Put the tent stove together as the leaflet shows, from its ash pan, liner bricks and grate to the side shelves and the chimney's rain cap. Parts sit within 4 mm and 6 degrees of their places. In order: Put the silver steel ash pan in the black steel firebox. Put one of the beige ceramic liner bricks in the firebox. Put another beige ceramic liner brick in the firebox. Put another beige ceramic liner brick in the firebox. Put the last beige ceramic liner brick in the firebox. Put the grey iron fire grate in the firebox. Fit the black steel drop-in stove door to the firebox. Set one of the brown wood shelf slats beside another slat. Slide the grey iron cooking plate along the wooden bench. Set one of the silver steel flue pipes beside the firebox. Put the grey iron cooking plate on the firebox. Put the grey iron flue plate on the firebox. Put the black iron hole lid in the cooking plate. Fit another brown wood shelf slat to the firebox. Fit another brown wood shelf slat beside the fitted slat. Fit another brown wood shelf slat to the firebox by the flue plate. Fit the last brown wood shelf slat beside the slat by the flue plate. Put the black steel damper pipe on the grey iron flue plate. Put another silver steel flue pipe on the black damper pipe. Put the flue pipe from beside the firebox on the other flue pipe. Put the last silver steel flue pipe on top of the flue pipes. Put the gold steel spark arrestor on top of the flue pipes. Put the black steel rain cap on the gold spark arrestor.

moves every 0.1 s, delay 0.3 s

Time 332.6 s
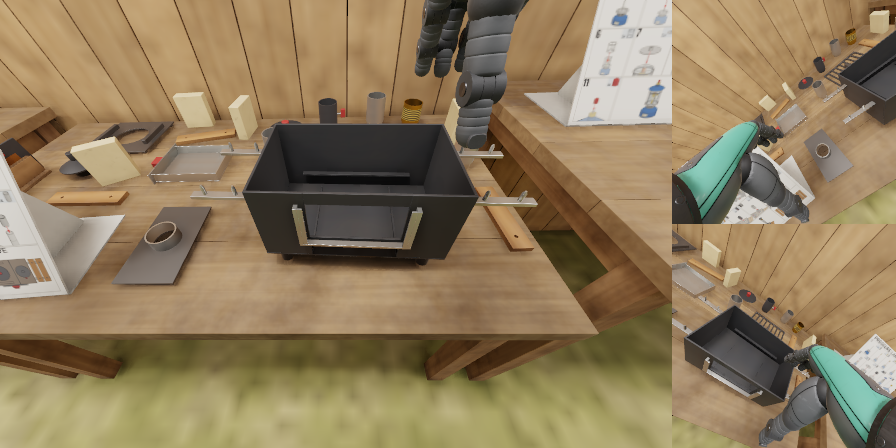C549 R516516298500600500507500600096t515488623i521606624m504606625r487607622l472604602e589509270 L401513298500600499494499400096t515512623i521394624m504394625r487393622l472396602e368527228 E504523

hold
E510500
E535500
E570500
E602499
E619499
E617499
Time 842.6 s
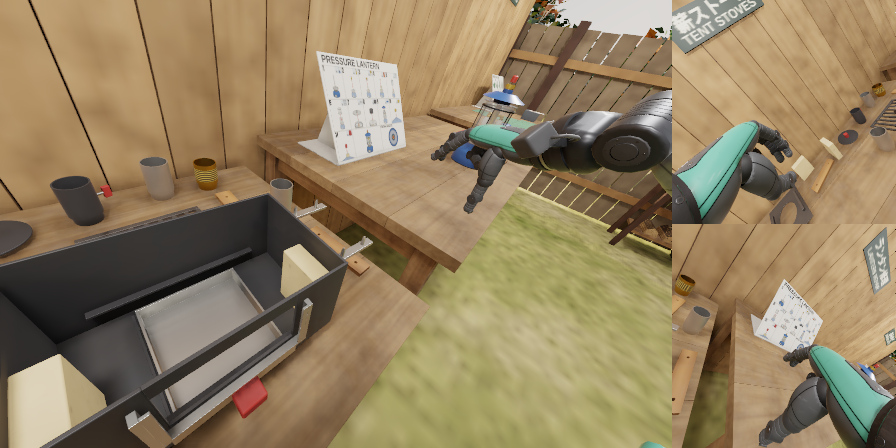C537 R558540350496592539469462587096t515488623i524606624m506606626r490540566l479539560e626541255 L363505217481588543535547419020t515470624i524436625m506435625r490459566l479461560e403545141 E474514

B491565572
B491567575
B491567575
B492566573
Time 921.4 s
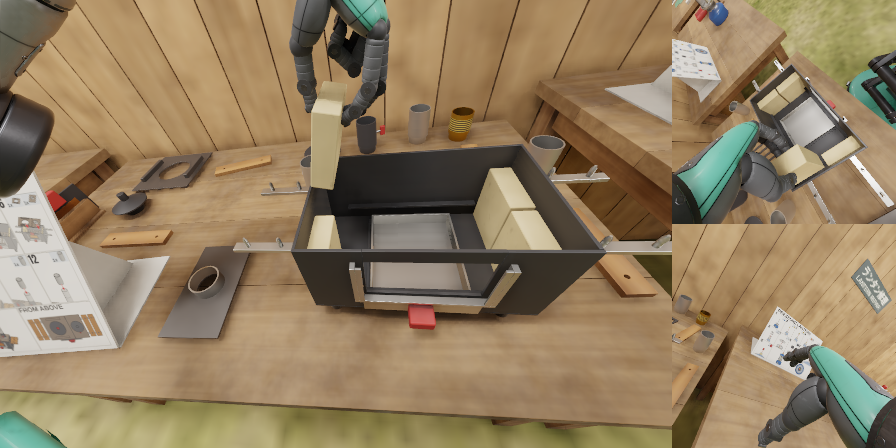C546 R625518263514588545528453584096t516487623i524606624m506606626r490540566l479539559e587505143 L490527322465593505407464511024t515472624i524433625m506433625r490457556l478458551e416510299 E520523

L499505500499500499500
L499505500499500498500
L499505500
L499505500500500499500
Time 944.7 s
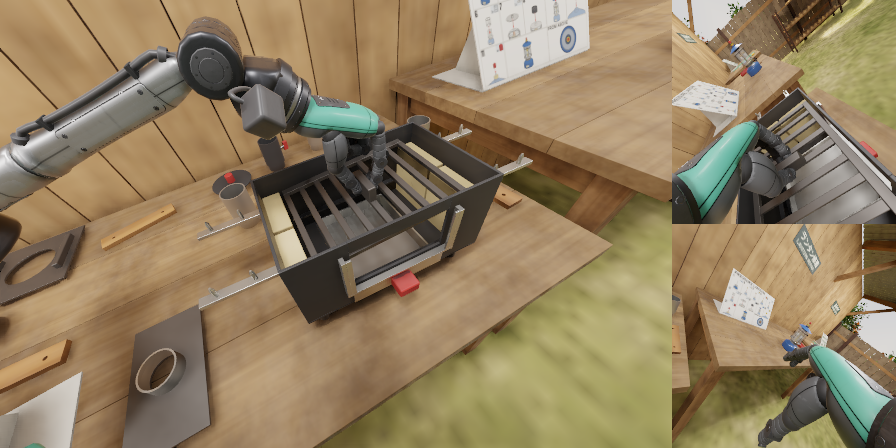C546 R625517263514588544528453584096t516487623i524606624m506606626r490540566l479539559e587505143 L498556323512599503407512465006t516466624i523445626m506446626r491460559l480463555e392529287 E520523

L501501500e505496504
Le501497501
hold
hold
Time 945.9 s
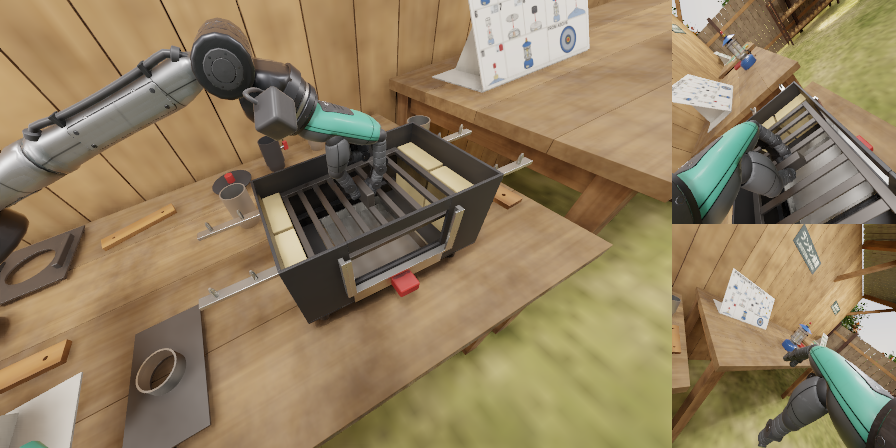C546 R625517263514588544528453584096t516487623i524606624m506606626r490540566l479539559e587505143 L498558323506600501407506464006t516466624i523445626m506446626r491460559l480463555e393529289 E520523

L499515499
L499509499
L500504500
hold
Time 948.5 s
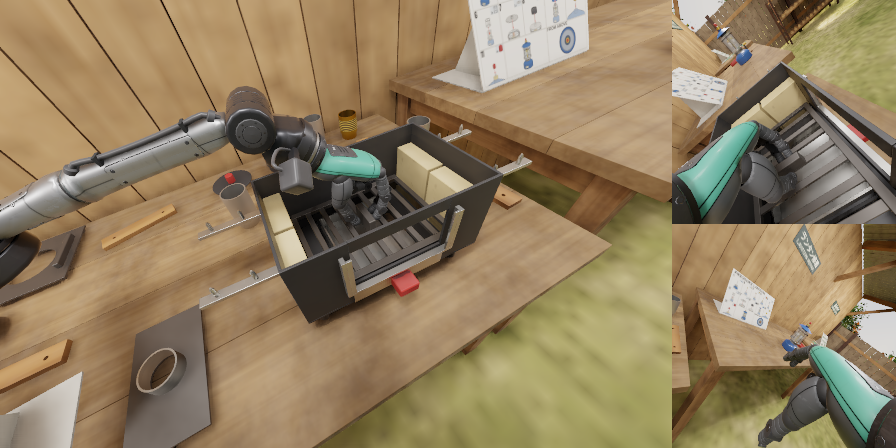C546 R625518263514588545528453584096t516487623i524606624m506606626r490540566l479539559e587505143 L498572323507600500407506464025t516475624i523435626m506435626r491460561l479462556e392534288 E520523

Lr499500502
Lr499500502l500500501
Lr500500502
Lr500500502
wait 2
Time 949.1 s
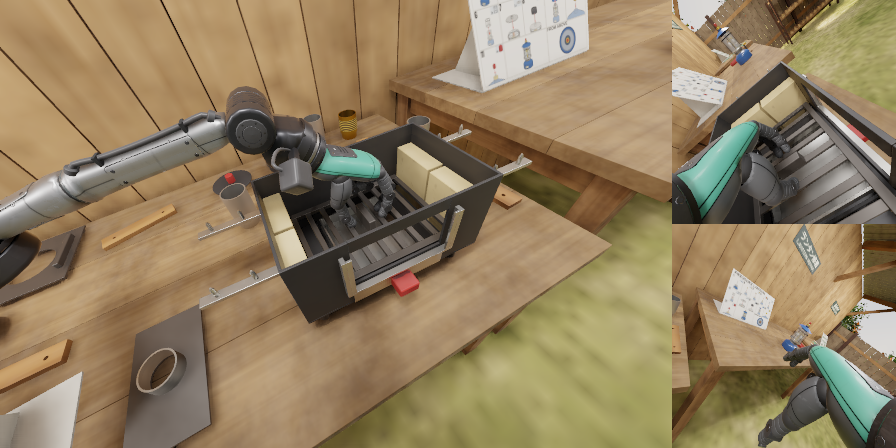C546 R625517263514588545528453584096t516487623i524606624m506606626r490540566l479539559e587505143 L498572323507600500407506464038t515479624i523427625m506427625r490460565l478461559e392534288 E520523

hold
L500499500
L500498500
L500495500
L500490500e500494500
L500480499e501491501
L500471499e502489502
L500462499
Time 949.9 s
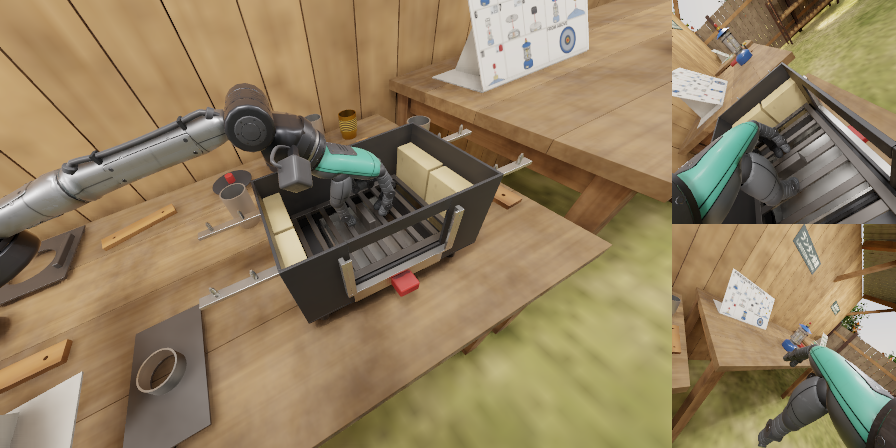C546 R625517263514588545528453584096t516487623i524606624m506606626r490540566l479539559e587505143 L498571323507600500407506464038t515480624i523427625m506427625r490460566l479461559e392533288 E520523

L500454499
L500451498
L500452499
L497463501500495500500
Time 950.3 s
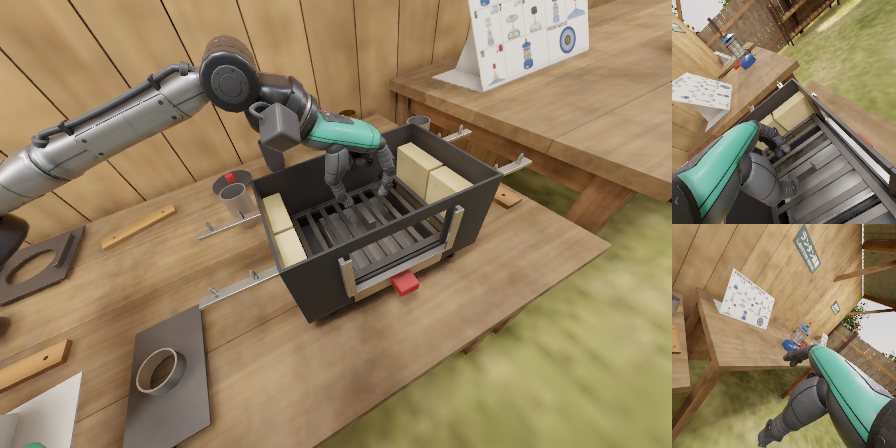C546 R625517263514588545528453584096t516487623i524606624m506606626r490540566l479539559e587505143 L498559323507600500407506464038t515480624i523427625m506427625r490460566l479461559e393529289 E520523

L495475504500488500500
L490484508500479500500e497489496
L487488512500474500500e494488494
L484491514500470500500e495491495
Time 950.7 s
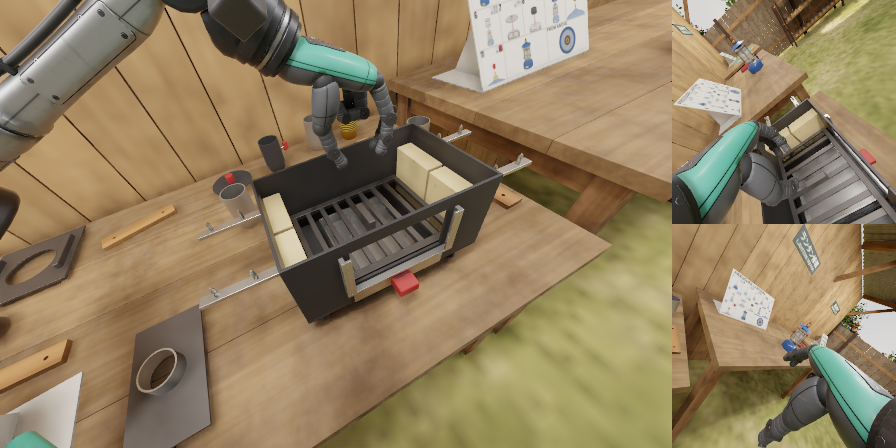C546 R625517263514588545528453584096t516487623i524606624m506606626r490540566l479539559e587505143 L497542324507600500409506460038t515480624i523427625m506427625r490460566l479461559e396524291 E520523

L483494515500469500500
L483496515501468500500
L483497515501468500500
L484498515501469501500
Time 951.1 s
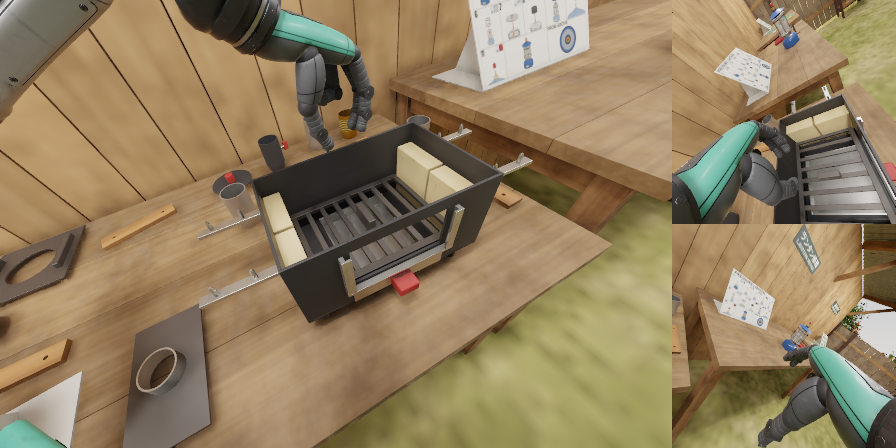C546 R625517263514588545528453584096t516487623i524606624m506606626r490540566l479539559e587505143 L491537328506600502430506429038t515480624i523427625m506427625r490460566l479461559e394520289 E520523

L484499515500469501500
L484500516500468501500e510491506
L484501516500468501500
L484500515500468501500
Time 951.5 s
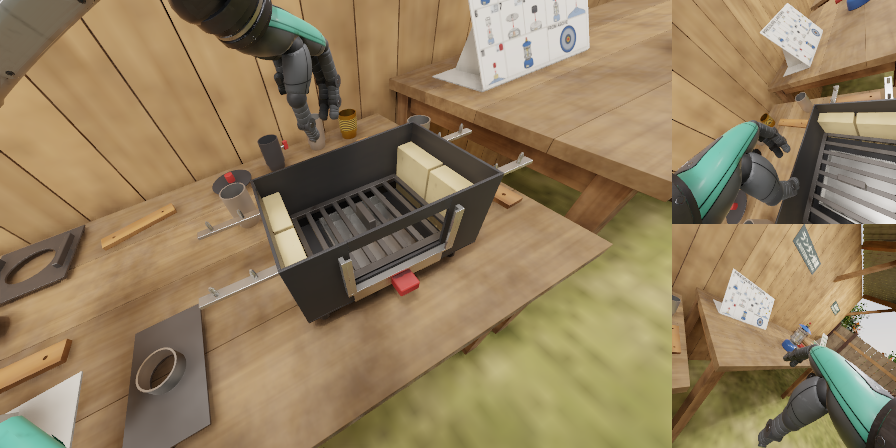C546 R625517263514588545528453584096t516487623i524606624m506606626r490540566l479539559e587505143 L484536335505600506468507406038t515480624i523427625m506427625r490460566l479461559e395518289 E520523

L484502515500469501500
L484503516500469501500
L484505516500468501500e518489508
L484507515500468502500e517482505
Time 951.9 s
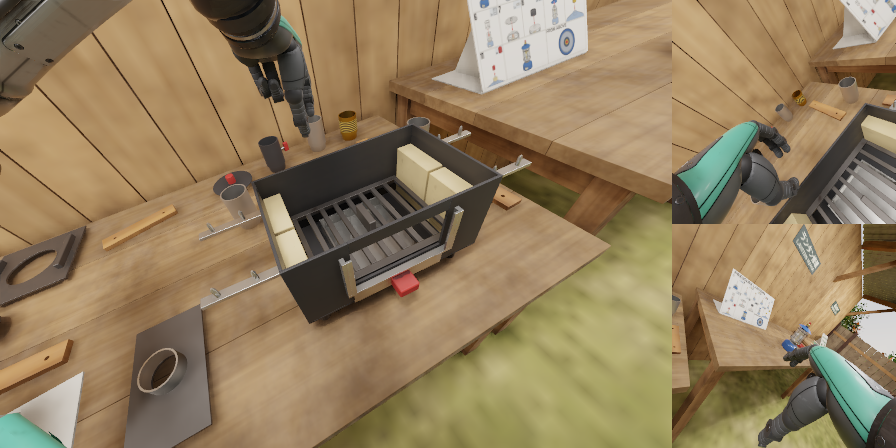C546 R625518263514588545528453584096t516487623i524606624m506606626r490540566l479539559e587505143 L478536342501600508512507401038t515480624i523427625m506427625r490460566l479461559e400516292 E520523

Re499497499 L484507515500469502500e517478502
L484510515500469501500e518477501
L484515516499468501500e520478501
L486520515499469501500e522482502
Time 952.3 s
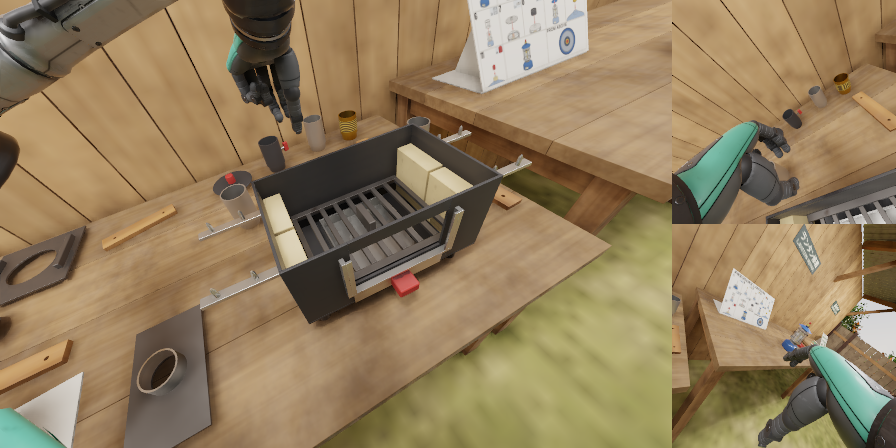C546 R625518263514588545528453584096t516487623i524606624m506606626r490540566l479539559e587506143 L471539348497600508554508416038t515480624i523427625m506427625r490460566l479461559e406512295 E520523

L488523513500470501500e523486503
L491526508500475500500e521492504
L495522505500482500500e517494503
L498515501500490500500e510498502
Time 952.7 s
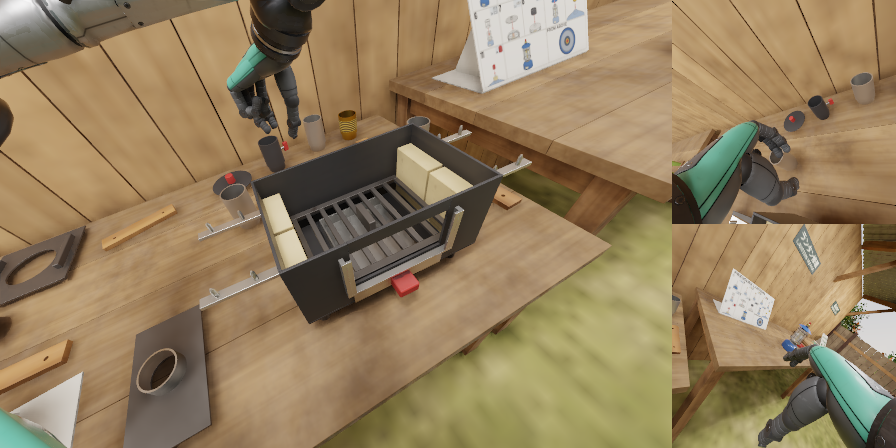C546 R625518263514588545528453584096t516487623i524606624m506606626r490540566l479539559e587505143 L464545354493600504585508447038t515480624i523427625m506427625r490460566l479461559e414503296 E520523

L500505500
hold
hold
hold
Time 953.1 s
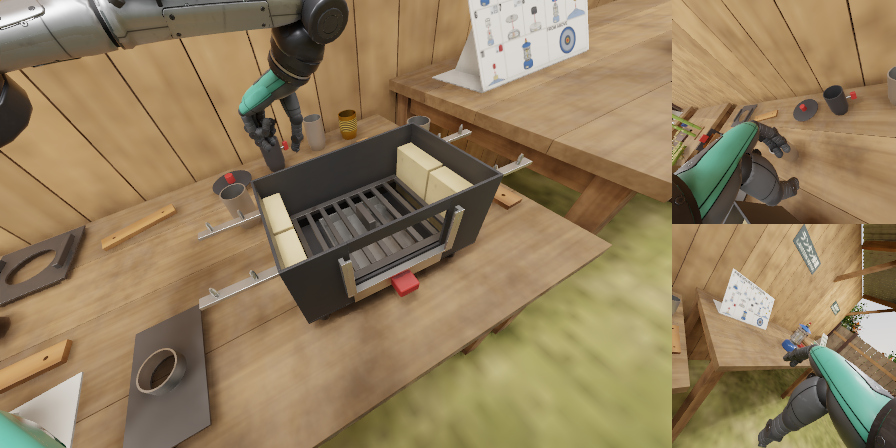C546 R625517263514588545528453584096t516487623i524606624m506606626r490540566l479539559e587505143 L462553356492600503594509468038t515480624i523427625m506427625r490460566l479461559e421500297 E520523

hold
L500500501
L500501501
hold
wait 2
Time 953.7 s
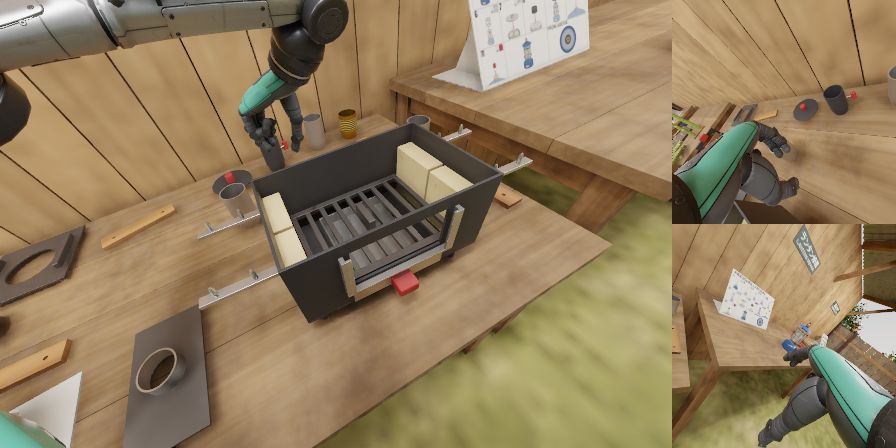C546 R625517263514588545528453584096t516487623i524606624m506606626r490540566l479539559e587505143 L462553356492600503594509468038t515480624i523427625m506427625r490460566l479461559e421500297 E520523

B500501501
B498505509
B495511520
B492517533
B489523544
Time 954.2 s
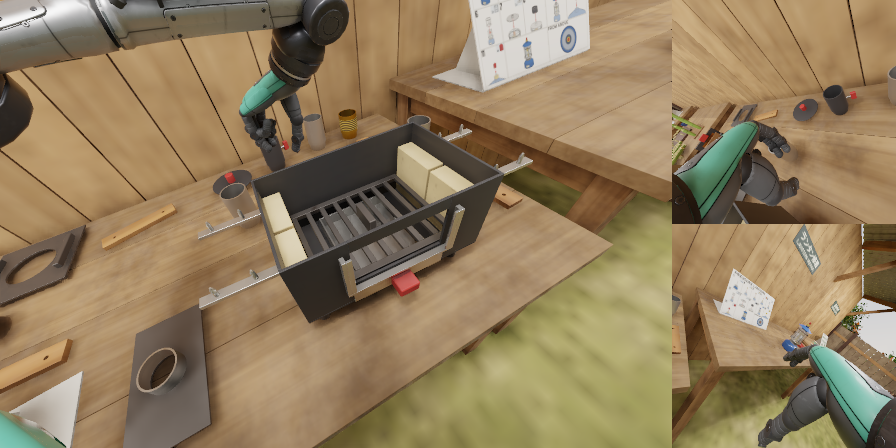C546 R625517263514588545528453584096t516487623i524606624m506606626r490540566l479539559e587505143 L462553356492600503594509468038t515480624i523427625m506427625r490460566l479461559e421500297 E520523

B487528554
B484532563
B482536571
B480539577
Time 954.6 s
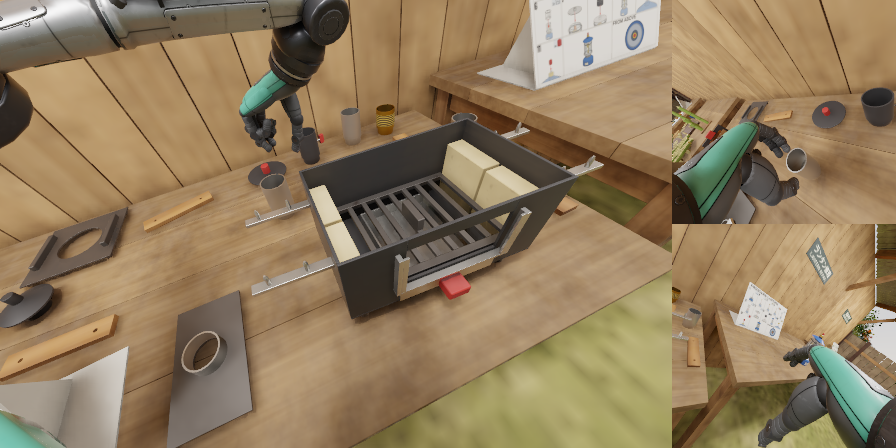C546 R625517263514588545528453584096t516487623i524606624m506606626r490540566l479539559e587505141 L462553356491600503594509468038t515480624i523427625m506427625r490460566l479461559e425500298 E520523

B480541580
B479542583
B479542583
B479541582
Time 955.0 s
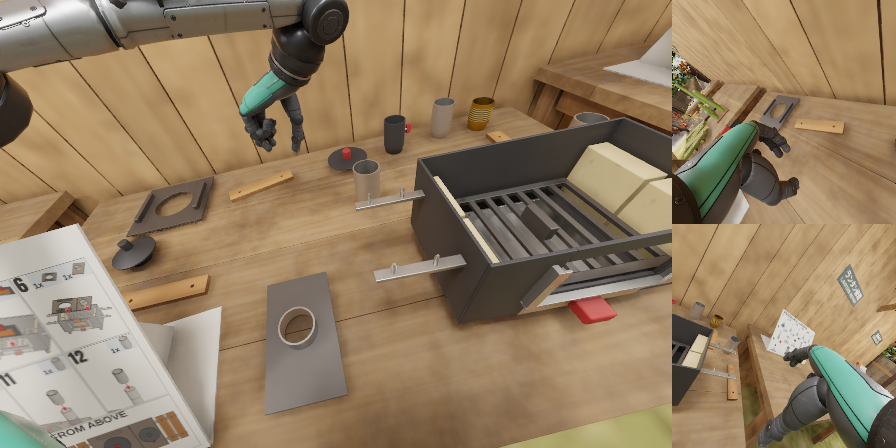C546 R625517263514588545528453584096t516487623i524606624m506606626r490540566l479539559e588505140 L462553356492600503594509468038t515480624i523427625m506427625r490460566l479461559e427500299 E520523

B480540578
B481537573
B483534566
B486529557
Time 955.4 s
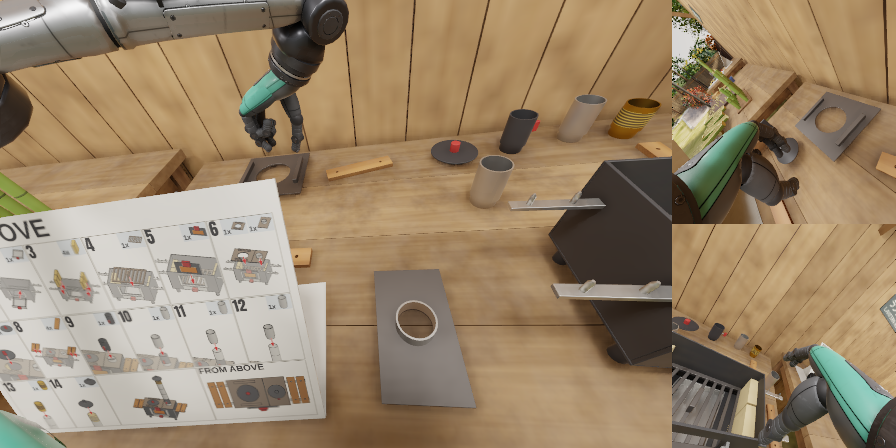C546 R625517263514588544528453584096t516487623i524606624m506606626r490540566l479539559e588505140 L462553356492600503594509468038t515480624i523427625m506427625r490460566l479461559e427500299 E520523

B489525547
B491519537
B494513525
B497506513
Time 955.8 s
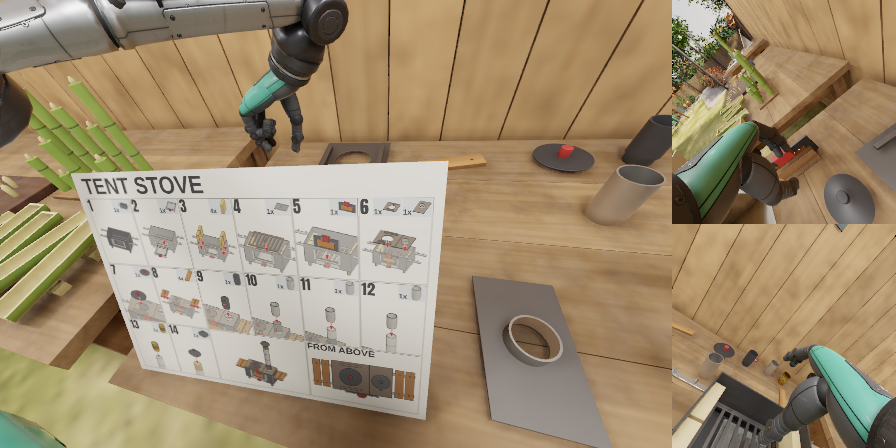C546 R625517263514588544527453584096t516487623i524606624m506606626r490540566l479539559e588505141 L462553356492600503594508468038t515480624i523427625m506427625r490460566l479461559e425500298 E520523

hold
hold
hold
hold
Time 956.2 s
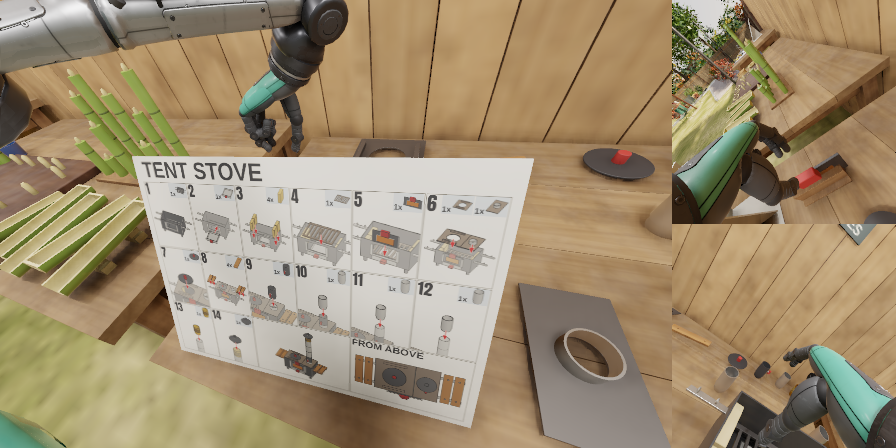C546 R625517263514588545527453584096t516487623i524606624m506606626r490540566l479539559e587505143 L462553356492600503594508468038t515480624i523427625m506427625r490460566l479461559e422500297 E520523

hold
hold
L499508498
L498517496500499500500
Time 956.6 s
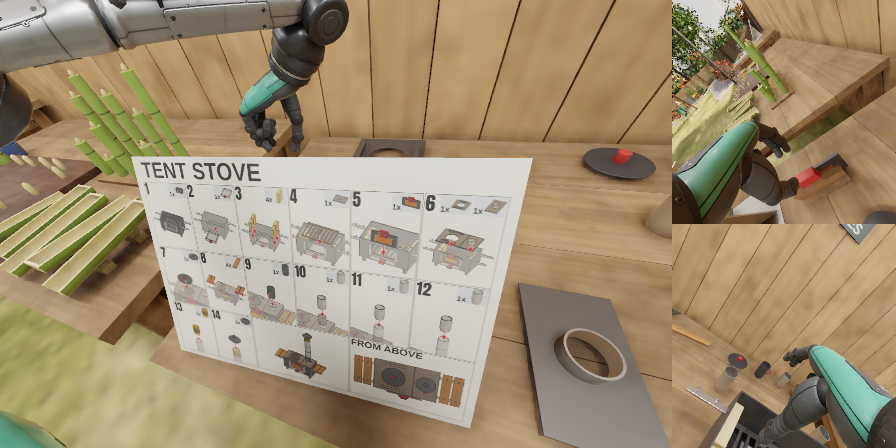C546 R625517263514588545528453584096t516487623i524606624m506606626r490540566l479539559e587505143 L462553356492600503594509468038t515480624i523427625m506427625r490460566l479461559e421500297 E520523

L497525496
L497527497
L499526498
L500522499
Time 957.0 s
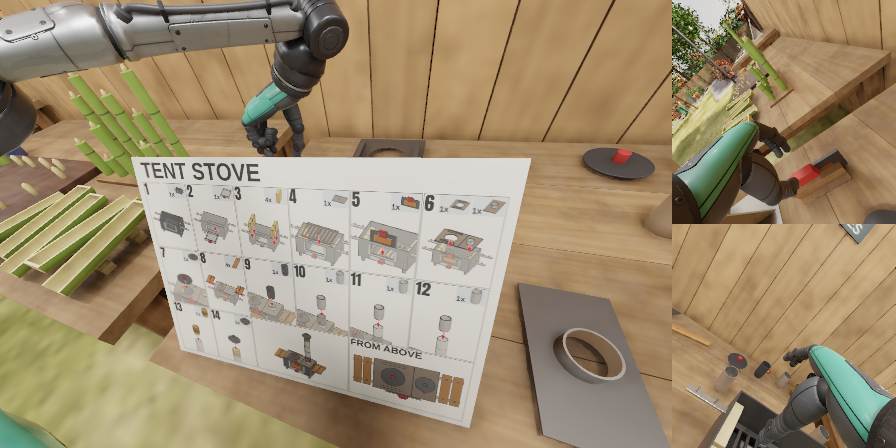C546 R625517263514588545528453584096t516487623i524606624m506606626r490540566l479539559e587505143 L462557355492600503594509469038t515480624i523427625m506427625r490460566l479461559e421502297 E520523

L500516500e502504502
L500511500e502501501
L500505500
hold
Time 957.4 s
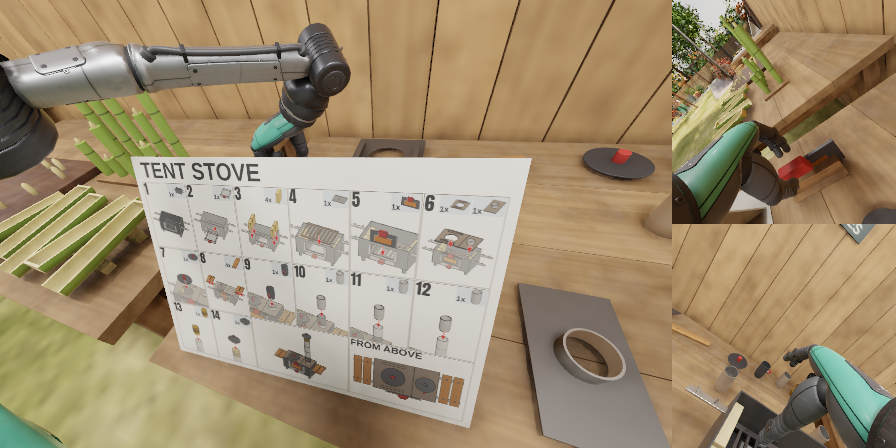C546 R625517263514588545528453584096t516487623i524606624m506606626r490540566l479539559e587505143 L462568354492600503595509469038t515480624i523427625m506427625r490460566l479461559e420506299 E520523

hold
hold
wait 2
L498499499
hold
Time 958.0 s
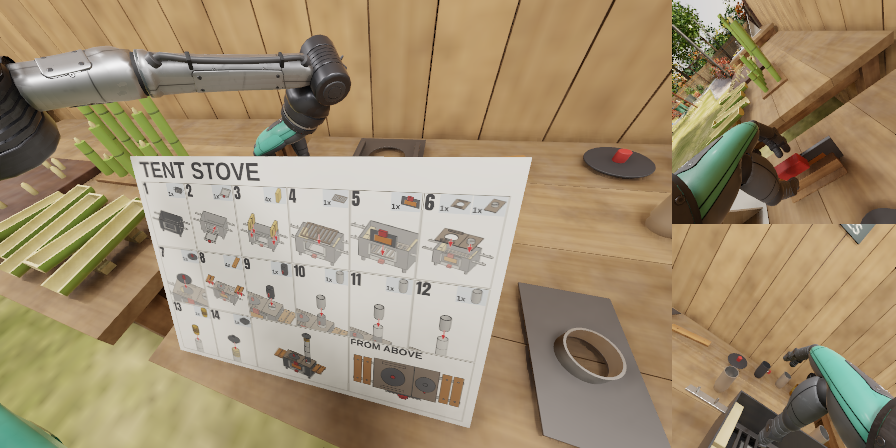C546 R625517263514588545528453584096t516487623i524606624m506606626r490540566l479539559e587505143 L461570354492600503595509469038t515480624i523427625m506427625r490460566l479461559e420506299 E520523

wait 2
Lt500498500i500503500m500503500
Lt500495500i500505500m500505500
Lm500505500
Lt500496500i500505500m500505500
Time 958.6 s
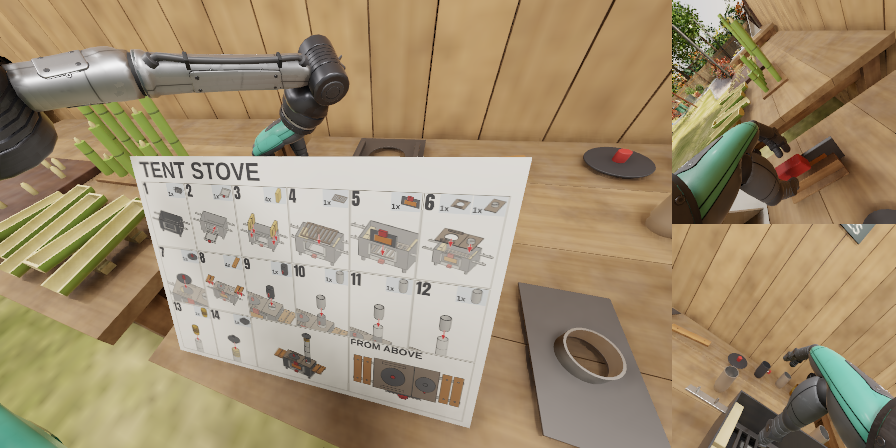C546 R625517263514588545528453584096t516487623i524606624m506606626r490540566l479539559e587505143 L461569354492600503595509469038t515479624i523427625m506427625r490460566l479461559e420506299 E520523

Lt499497500i500505500m500505500
Lt499497500i500505500m500505500
Lt500496500i500505500m500505500
Lt500496500i500505500m500506500
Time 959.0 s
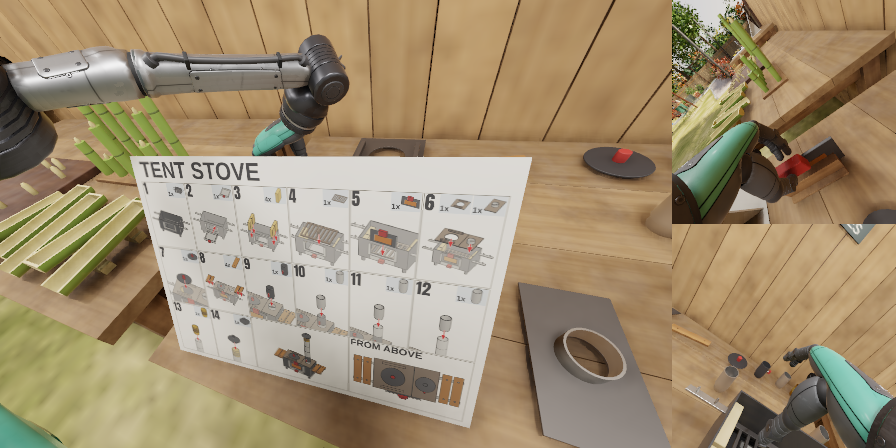C546 R625517263514588545528453584096t516487623i524606624m506606626r490540566l479539559e587505143 L461569354492600503595509469027t516474624i523433625m506433626r490460566l479461559e420506299 E520523

Lt500496500i500505500m500506500
Lt500496500i500505500m500506500
Lt500501500i500505500m500501500
Li500506500m500500499
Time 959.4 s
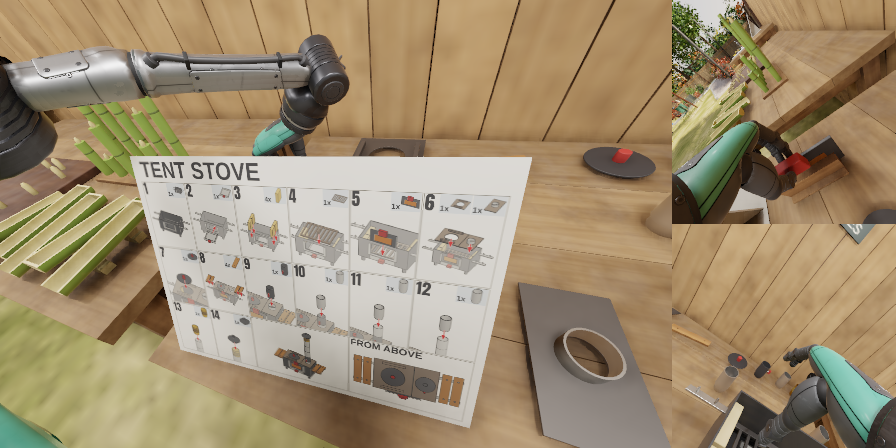C546 R625517263514588545528453584096t516487623i524606624m506606626r490540566l479539559e587505143 L461569354492600503595509469016t515470624i523439626m506440626r490460566l479461559e420506299 E520523

Lt501491498i500504499m500505498
Lt502475492i498509496m499512495r500499498l500499498
L500500500t504462483i497515492m499517491r500500497l501500497
Lt505461481i496518491m499518490r500500497l501499497
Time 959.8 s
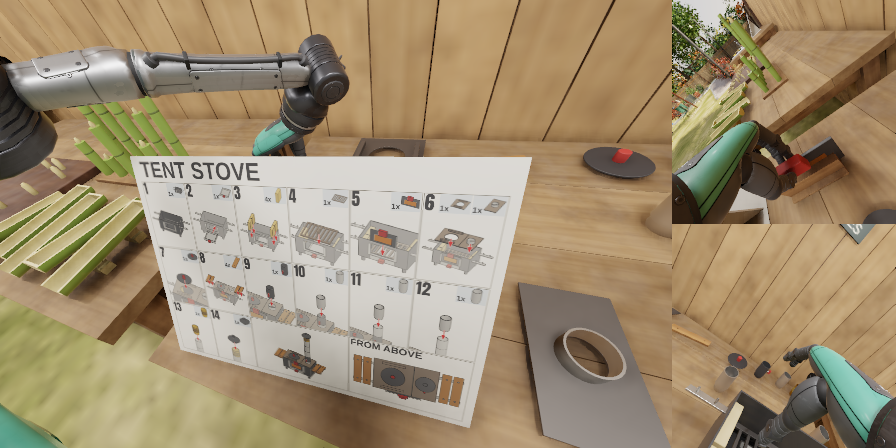C546 R625517263514588545528453584096t516487623i524606624m506606626r490540566l479539559e587505143 L461569354492600503595509469014t515472625i524444626m506442625r490460566l479461559e420506299 E520523

Lm499519489r500500497l501499497
Li496519491r500500497
Lr500500497l500500498
L500499500r500499497l500500498
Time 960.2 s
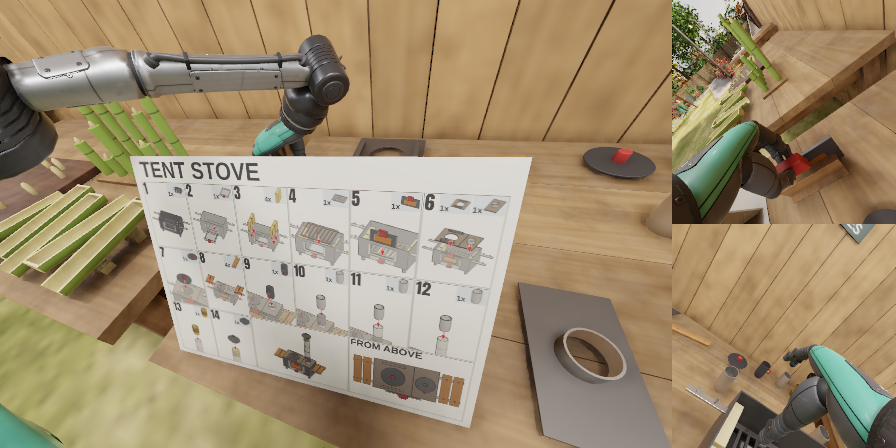C546 R625517263514588545528453584096t516487623i524606624m506606626r490540566l479539559e587505143 L461569354492600503595509469009t515468624i523444625m505443625r490460563l479460556e420506299 E520523

hold
L500499501500500500500i492517492r500499498l500499498
hold
L500499500t504462481i494518491r500499498l500499498
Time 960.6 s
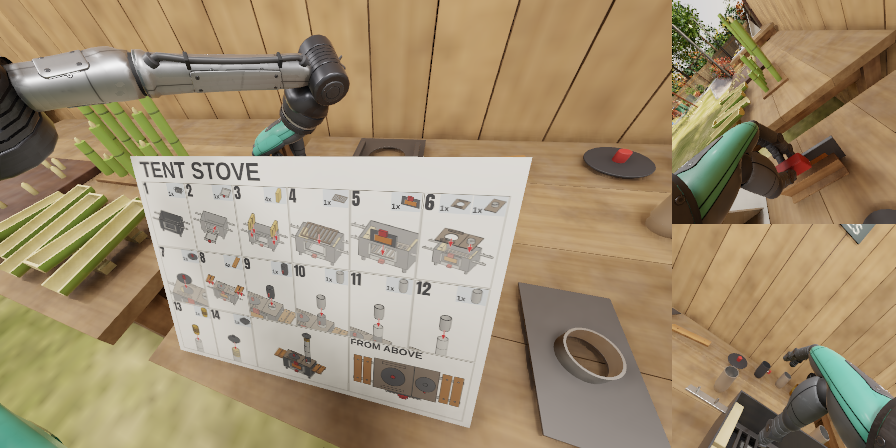C546 R625517263514588545528453584096t516487623i524606624m506606626r490540566l479539559e587505143 L461569354492600503595509469009t516468624i528445625m507444625r490459559l479460554e420506299 E520523

hold
hold
Lr499499499
hold
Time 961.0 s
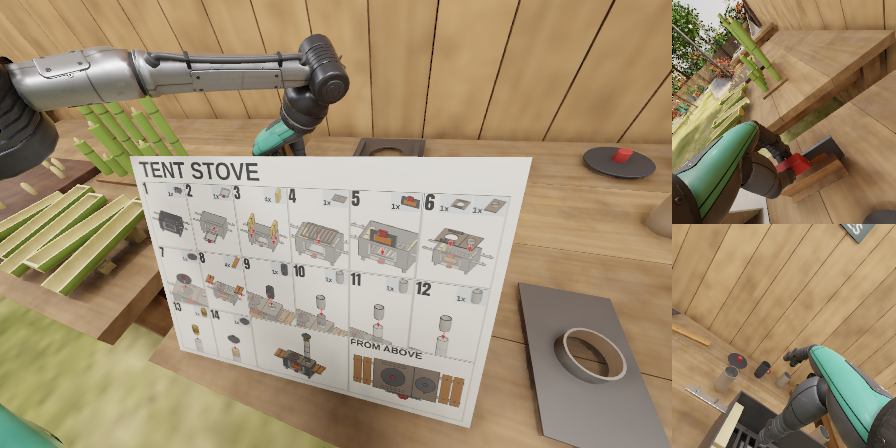C546 R625517263514588545528453584096t516487623i524606624m506606626r490540566l479539559e587505143 L461569354492600503595509469009t516468624i526444625m507444625r490458557l478459552e420506299 E520523

L500498500
L500496500
L500492500
L500485499
L500478499t505461481i491519491
L500471499
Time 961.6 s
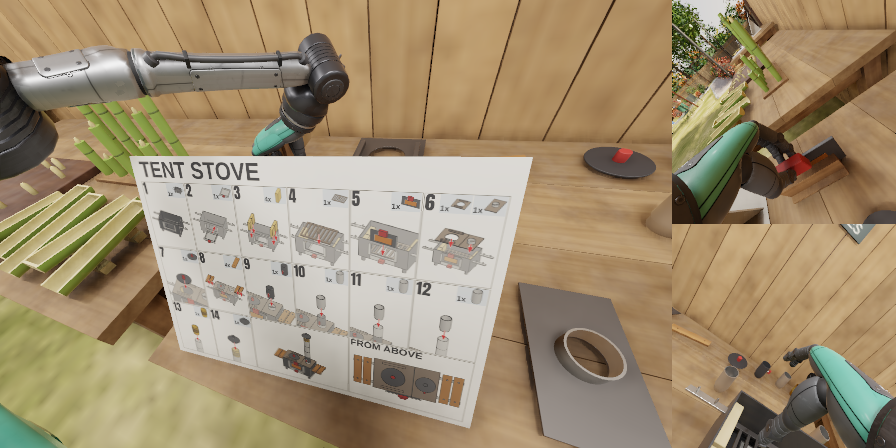C547 R625517263514588545528453584096t516487623i524606624m506606626r490540566l479539559e587505143 L461569354492600503595509469009t516468624i529445625m507444625r490457556l478458551e420506299 E520523

L500468499
L500469499i502518492m498519489
L500473500e502489496
L500477500e503489496
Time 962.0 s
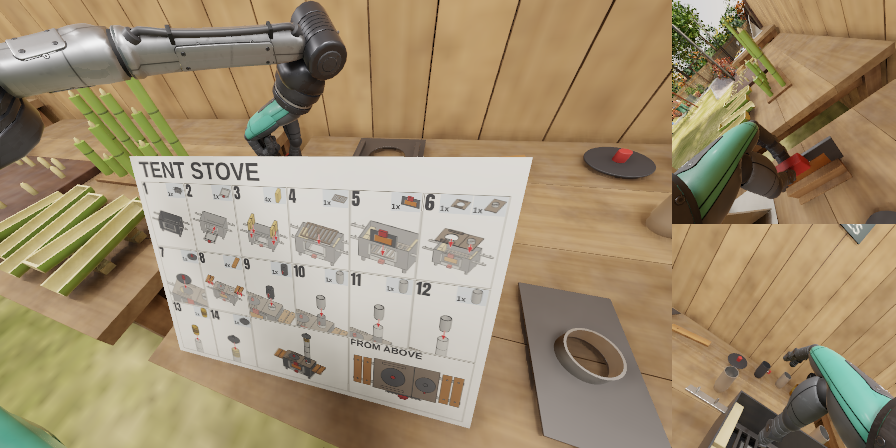C547 R625517263514588545528453584096t516487623i524606624m506606626r490540566l479539559e587505143 L461560354492600503595509469009t515468624i517444625m506444625r490457556l478458551e419504298 E520523

L500481499t501462481i496519491
L500484499
L500484500
L500489499t499461481
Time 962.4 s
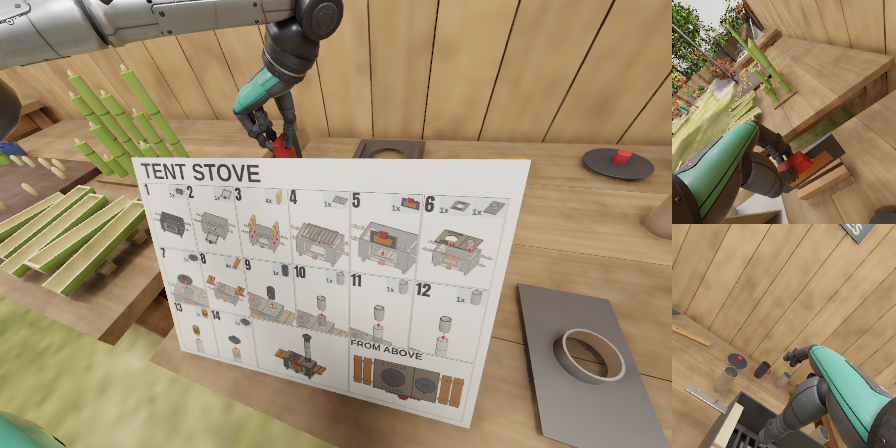C546 R625517263514588545528453584096t516487623i524606624m506606626r490540566l479539559e587505143 L461551355492600503595509469009t520468624i526444625m506445625r490457556l478458551e420500296 E520523

hold
hold
hold
B499498497
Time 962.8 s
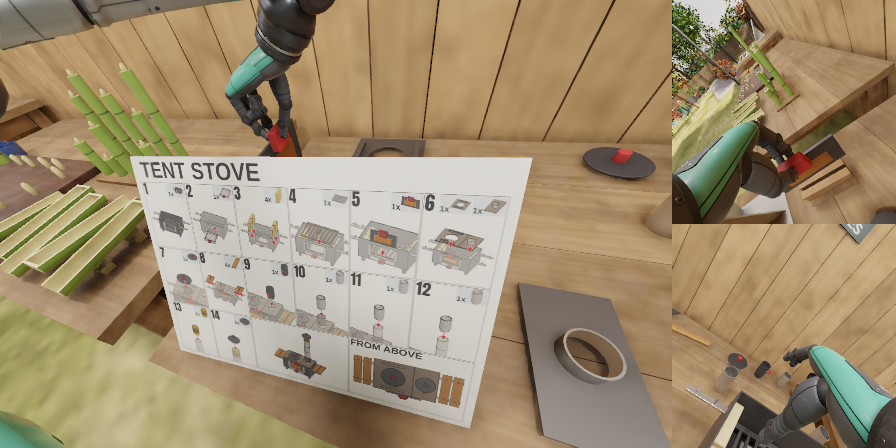C546 R625517263514588545528453584096t516487623i524606624m506606626r490540566l479539559e587505143 L461546354492600503595509469009t519469625i526444625m506445625r490457556l478458551e420498295 E520523

B497492487
B493484472
L503496498 B488475457
B484468444
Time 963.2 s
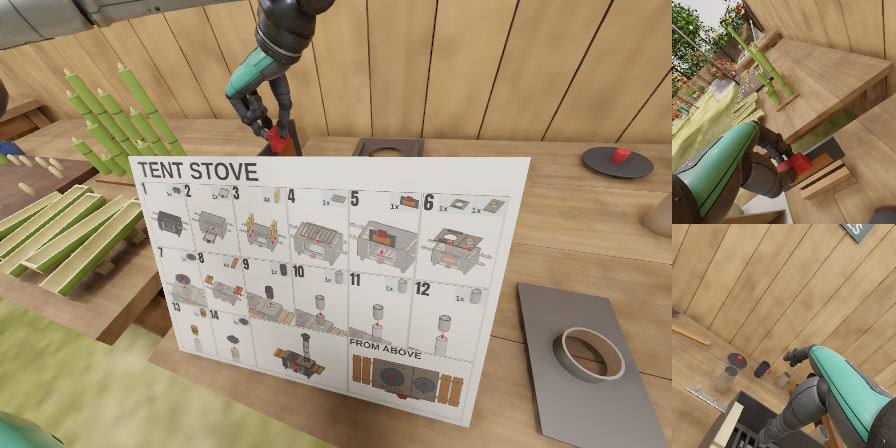C547 R625517263514588544527453584096t516487623i524606624m506606626r490540566l479539559e587505143 L461546354492600502595508469009t518469625i526444625m506445625r490457556l478458551e420498295 E520523

B481462435
B479458427
B478456423
Lt499461481 B478456422
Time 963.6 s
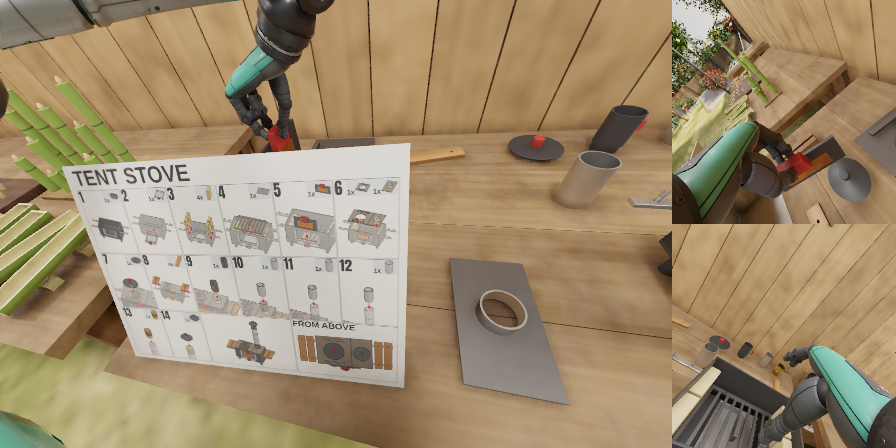C547 R625517263514588544528453584096t516487623i524606624m506606626r490540566l479539559e586505147 L461546354492600502595509469009t518469625i526445625m506445625r490457556l478458551e416498295 E520523

B479457426
B481461432
B484466441
B487473453
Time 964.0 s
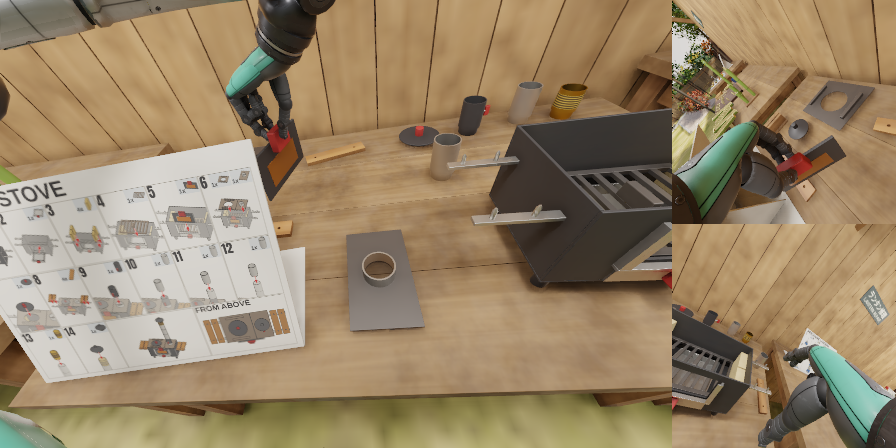C546 R625517263514588545528453584096t516487623i524606624m506606626r490540566l479539559e586505147 L461546354492600503595509469009t517469625i526445625m506444625r490457556l478458551e415498295 E520523

B491481468
B496490483
hold
hold
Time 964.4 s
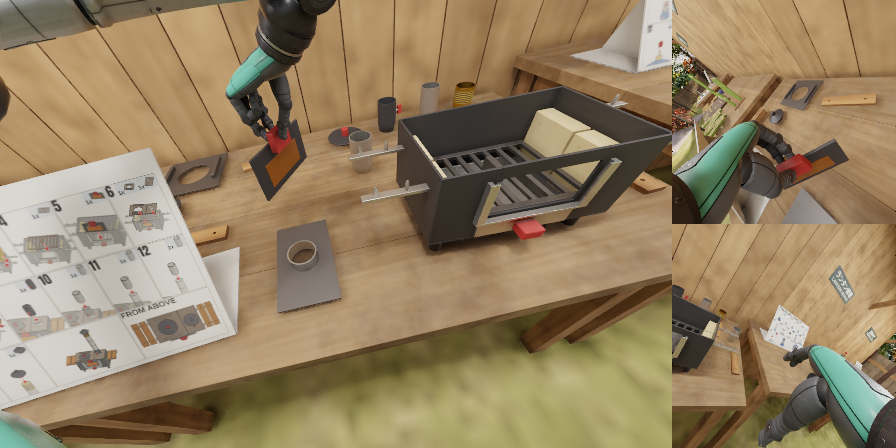C546 R625517263514588545528453584096t516487623i524606624m506606626r490540566l479539559e586505145 L461546354491600503595509469009t516468624i526445625m506444625r490457556l478458551e417498296 E520523

hold
hold
hold
hold
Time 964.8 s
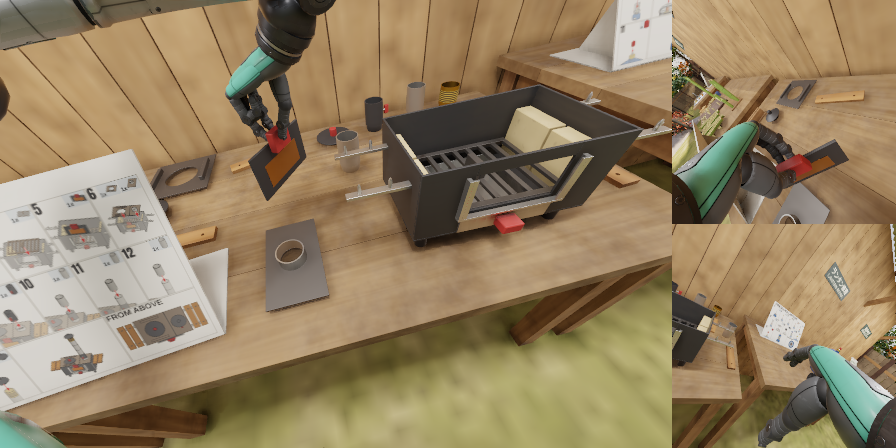C547 R625517263514588544527453584096t516487623i524606624m506606626r490540566l479539559e587505143 L461546354492600502595509469009t515468624i526445625m506443625r490457556l478458551e420498295 E520523

hold
L500485499500502500500
L502471499500503500500
L506458499501505500500e507480491
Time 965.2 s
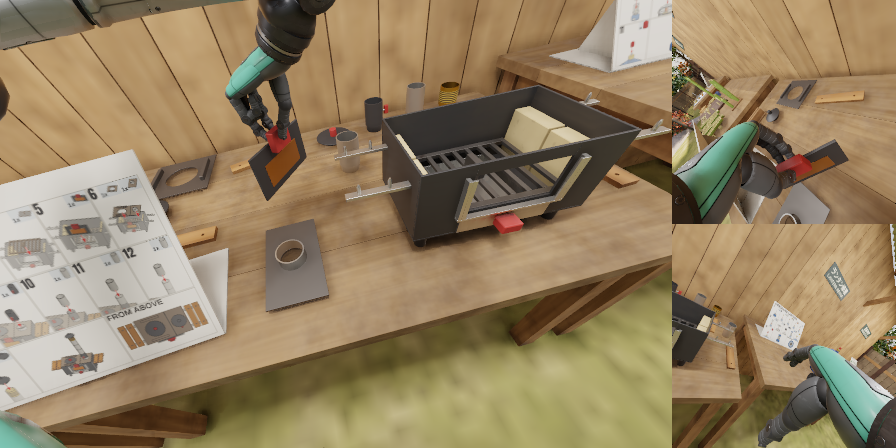C546 R625517263514588545528453584096t516487623i524606624m506606626r490540566l479539559e587505143 L461546354492600503595509469009t515468624i526445625m506443625r490457556l478458551e420498295 E520523

L513454499500507501500e515476490
L526452500500509501500e525476491
L538456500500512501500e533480494
L549466500501514501500e539486496
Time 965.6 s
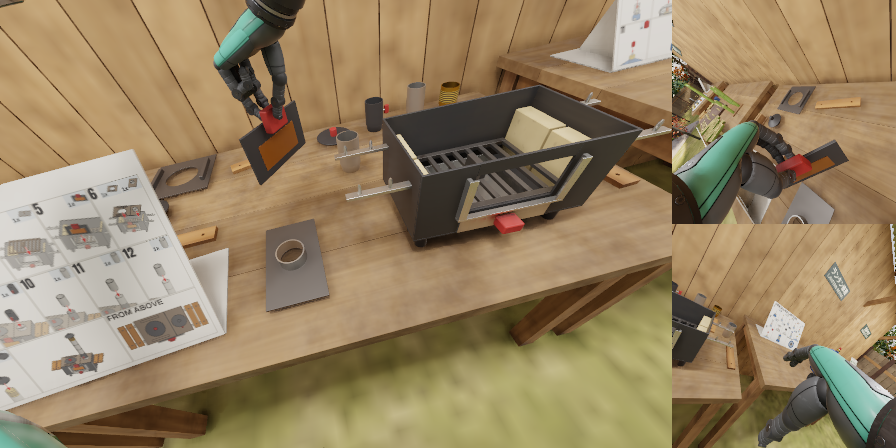C546 R625517263514588545528453584096t516487623i524606624m506606626r490540566l479539559e587505143 L463534354492600503593509464009t515468624i526445625m506443625r490457556l478458551e421494293 E520523

L556476500501516501500e543492498
L561486500501517501500t503461481i494518491m498520488e545498499
L562490499501517501500e545500497
L562493495501517501500e544501494
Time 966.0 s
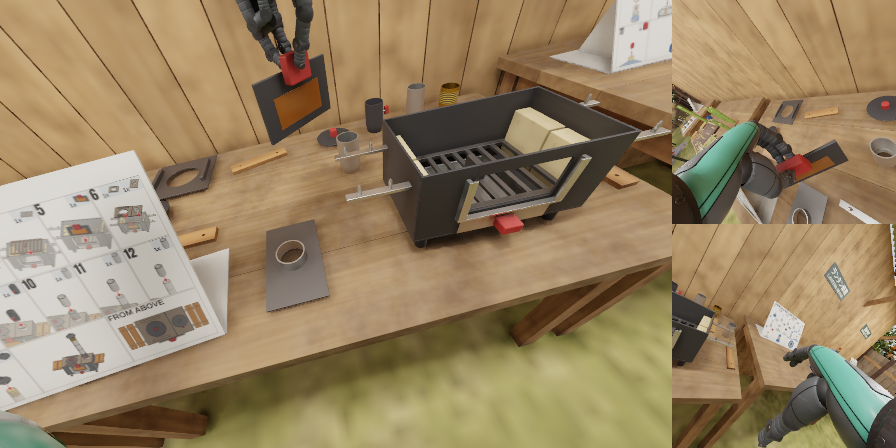C546 R625517263514588545528453584096t516487623i524606624m506606626r490540566l479539559e587505143 L479519355491599504585510449009t515468624i526445625m506443625r490457556l478458551e434486291 E520523

L561493490501517501500i502516493m497518490e542502492
L559493483501517501500e537502490
L557494476501517501500e532501488
L554494469502517501500t504462481i497517492m496519489
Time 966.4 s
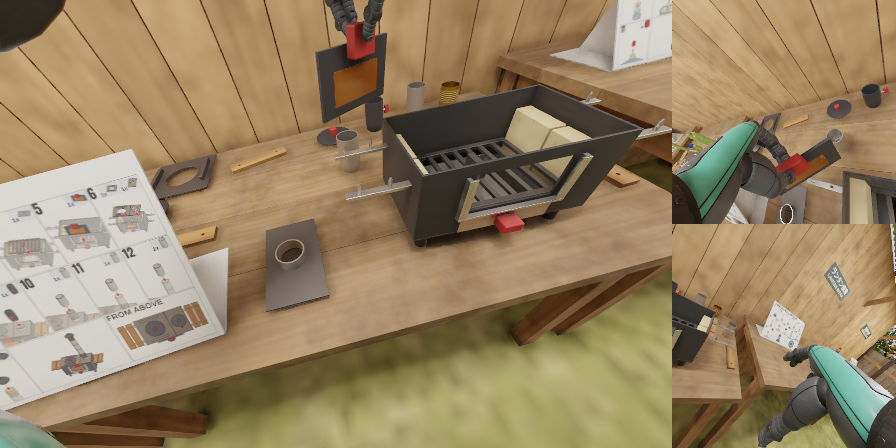C547 R625517263514588544528453584096t516487623i524606624m506606626r490540566l479539559e587505143 L504515354490599506570511430009t514468624i518444625m507444625r490457556l478458551e452486289 E520523

L550493463502517501500e521504493
L546493459501517501500e518510498
L544495457500517500500t506462481m497521488e517508496
L542499456501517500500e516502492
